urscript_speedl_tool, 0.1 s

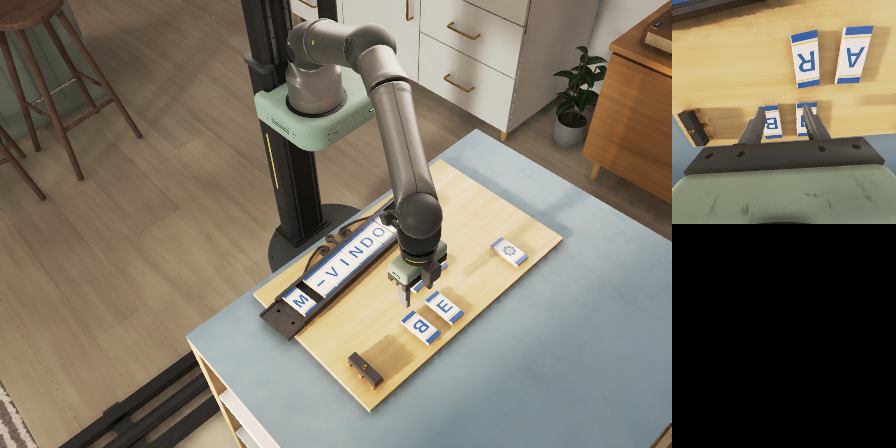R 84 1022 716, 0 100 0, 75 0 66, 53. Base. Camera 1091, -5 75 66, 100 7 0

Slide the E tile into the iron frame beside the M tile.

speedl(in_tool([-0.097, 0.092, 0.026, 0.03, 0.04, 0.06]), a=5)
rq_move(133)
set_base([0.000, 0.000, 0.00])
